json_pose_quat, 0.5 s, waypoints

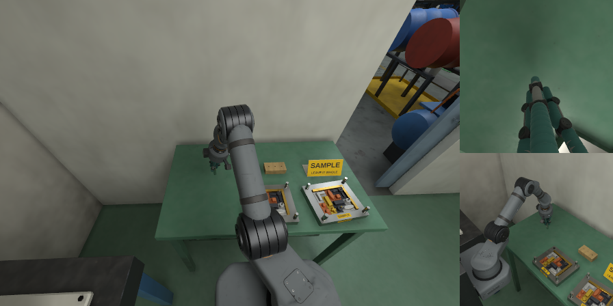R 660 227 932, 23 21 -95, 94 -29 16, 19. Base. Camera 21 166 1696, 70 -3 -72, -4 -100 0
{"arm": {"position": [0.660, 0.227, 0.932], "rotation": [0.015, -0.789, -0.595, -0.154], "gripper": 0.019}, "base": [0.000, 0.000, 0.000]}

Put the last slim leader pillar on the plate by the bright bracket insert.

{"arm": {"position": [0.584, 0.084, 0.943], "rotation": [0.044, -0.697, -0.700, -0.149], "gripper": 0.007}}
